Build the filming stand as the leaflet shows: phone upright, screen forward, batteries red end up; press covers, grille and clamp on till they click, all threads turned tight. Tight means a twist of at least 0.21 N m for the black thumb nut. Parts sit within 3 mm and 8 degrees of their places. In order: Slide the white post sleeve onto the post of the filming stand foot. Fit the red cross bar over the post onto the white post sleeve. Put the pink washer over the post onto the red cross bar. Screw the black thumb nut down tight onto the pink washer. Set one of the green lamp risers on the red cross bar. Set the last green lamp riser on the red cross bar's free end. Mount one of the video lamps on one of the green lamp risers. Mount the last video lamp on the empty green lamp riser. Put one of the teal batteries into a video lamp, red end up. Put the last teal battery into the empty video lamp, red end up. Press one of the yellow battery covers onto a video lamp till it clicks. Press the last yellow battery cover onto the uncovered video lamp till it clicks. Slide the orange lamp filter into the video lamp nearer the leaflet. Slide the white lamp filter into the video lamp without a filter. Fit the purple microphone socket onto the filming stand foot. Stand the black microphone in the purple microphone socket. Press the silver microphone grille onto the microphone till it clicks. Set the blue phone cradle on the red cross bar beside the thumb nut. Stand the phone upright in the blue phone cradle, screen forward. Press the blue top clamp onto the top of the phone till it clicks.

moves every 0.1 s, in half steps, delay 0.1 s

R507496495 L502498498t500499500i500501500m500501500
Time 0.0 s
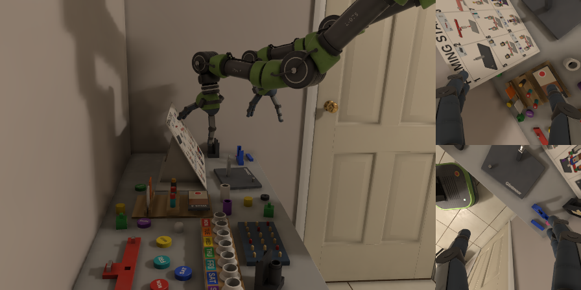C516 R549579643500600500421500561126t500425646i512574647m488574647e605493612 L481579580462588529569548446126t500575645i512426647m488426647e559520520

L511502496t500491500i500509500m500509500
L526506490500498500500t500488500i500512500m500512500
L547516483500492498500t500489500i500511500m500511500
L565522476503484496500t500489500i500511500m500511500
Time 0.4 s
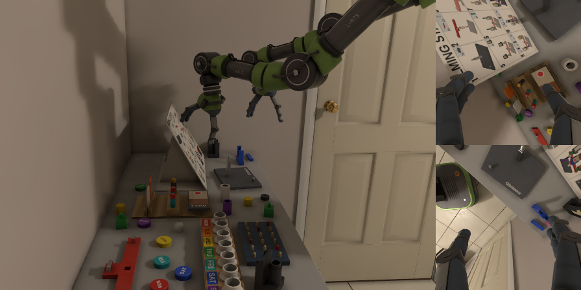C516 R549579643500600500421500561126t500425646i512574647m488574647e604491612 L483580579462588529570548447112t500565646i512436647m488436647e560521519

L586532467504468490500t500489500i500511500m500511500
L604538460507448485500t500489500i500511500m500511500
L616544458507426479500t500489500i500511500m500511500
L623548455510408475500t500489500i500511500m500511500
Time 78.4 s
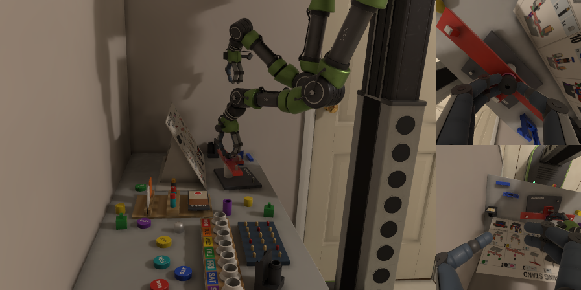C516 R516550675501600500534500406046t500468630i512531631m488531631e588544634 L512612618504600496422506563022t500521644i512481646m488481646e580539547

hold
hold
L502498498500500500500
hold
hold
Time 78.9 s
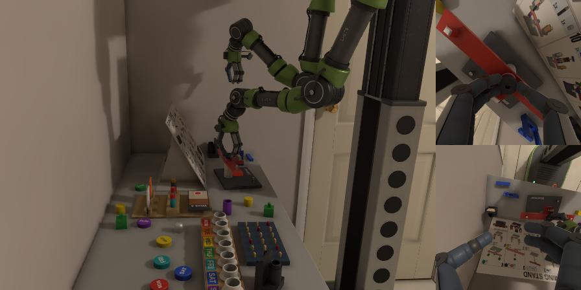C516 R516550675500600500534500406046t500468630i512531631m488531631e588544634 L512612618504600495423506564022t500521644i512481646m488481646e580538547

hold
L500498498500492498500t500489496i500509497m500509497
L501496496500482498500t500496499i500504499m500504499
L501496496500458498500t500501500i500499500m500499500
L501494496502432498500t500502500i500498500m500498500
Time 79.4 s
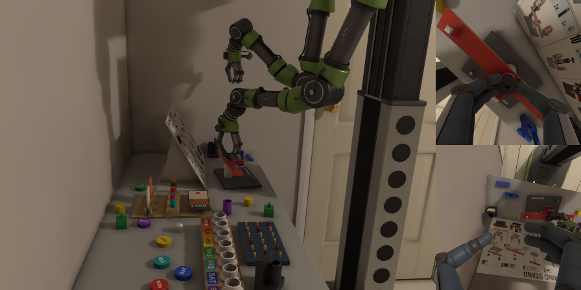C516 R516550675500600500534500406046t500468630i512531631m488531631e588544634 L512612618504600495421506561023t500521644i512481646m488481646e580538547

L503494496502402498500t500503500i500497500m500498500
L503494496500382500500t500504500i500496500m500497500
L503494496500368500500t500505500i500495500m500495500
L502496498500362502500t500503500i500496500
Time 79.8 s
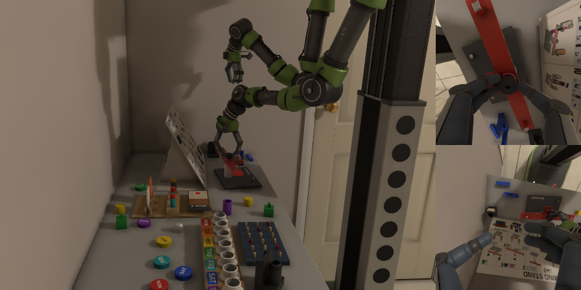C516 R516550675501600500534500406046t500468630i512531631m488531631e588544634 L512612617508600499401508514030t500525645i512478646m488478647e579537550

L500496498500360502500
L502496498500360502500t500500501
L503498496500360500500i500499501
L503498496498360500500
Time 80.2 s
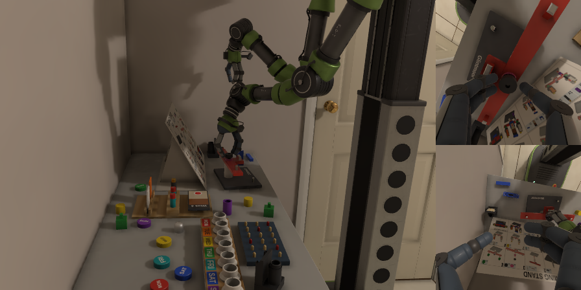C516 R516550675500600500534500406046t500468630i512531631m488531631e588544634 L512611617505600505424507436037t500528645i512474646m488474647e573532560

L503498496498360500500i500499500
L505496497498360500500
L505496497500360500500
L505496497500360500500t500501500
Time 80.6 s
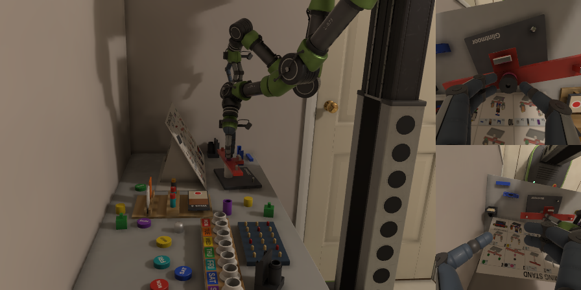C516 R516550675501600500534500406046t500468630i512531631m488531631e588544634 L512612618500600508499508400037t500528646i512473647m488473647e564523569

L505496497500360500500
L505498497500360498500
L502498498500360498500
L504498499500360498500
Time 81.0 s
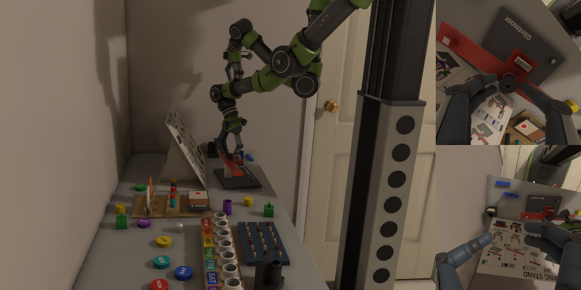C516 R516550675501600500534500406046t500468630i512531631m488531631e588544634 L512611618494600505574508434038t500528646i512473646m488473647e557518569

L502498500500360500500
L504498501502360500500
L504498501502360500500
L504498499502360498500
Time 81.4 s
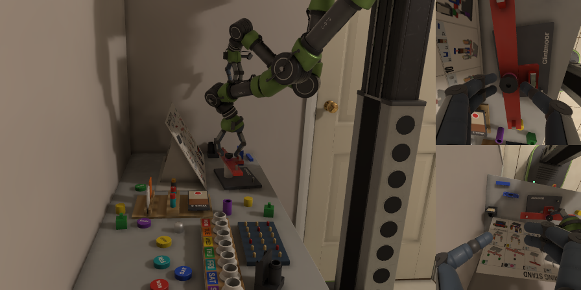C516 R516550675501600500534500406046t500468630i512531631m488531631e588544634 L512612618492600498599508512038t500528646i512473646m488473647e559524562

L502498498502360498500
L502498498502360500500
L500500500502360500500
L500500500502362500500
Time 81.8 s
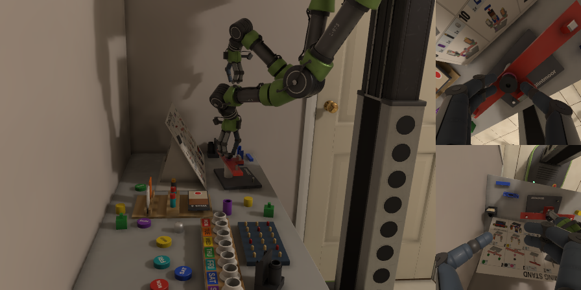C516 R516550675501600500534500406046t500468630i512531631m488531631e588544634 L512611618496600493555508583038t500528646i512473646m488473647e568533552

L500502500502372500500
L502502500502388502500
L502502500502414502500
L502500500502440502500
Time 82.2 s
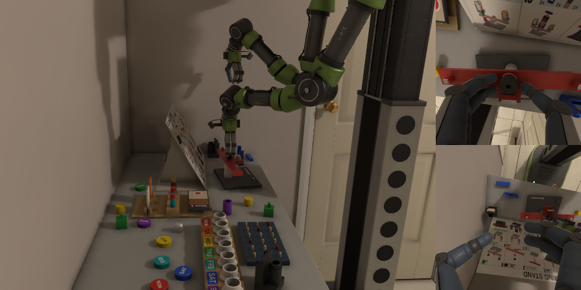C516 R516550675501600500534500406046t500468630i512531631m488531631e588544634 L512612618502600492480508598038t500528646i512473646m488473647e576537547

L502500498502458502500
L502500498500472500500
L502500498500484500500
hold
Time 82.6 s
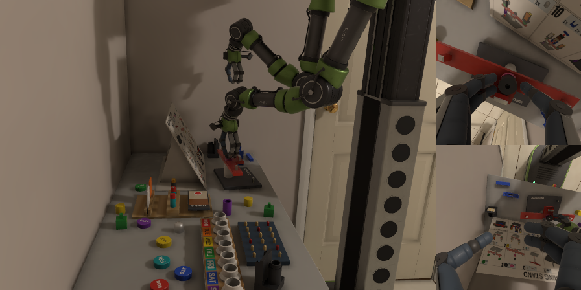C516 R516550675501600500534500406046t500468630i512531631m488531631e588544634 L512612618503600494451507587038t500528646i512473646m488473647e579538546

hold
hold
L503500496500504500500t500495500i500504500m500505500
L503498496500508500500t500494500i500505500
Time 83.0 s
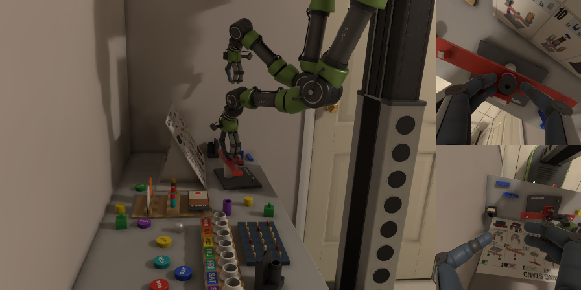C516 R516550675501600500534500406046t500468630i512531631m488531631e588544634 L512612618504600494449507586038t500528646i512473646m488473647e579538546

L502498498500510500500t500494500m500505500
L502498498500510500500t500494500i500505500m500505500
L502500498500510500500t500499500i500505500m500504500
L502500498500516500500t500494498i500503499m500504499
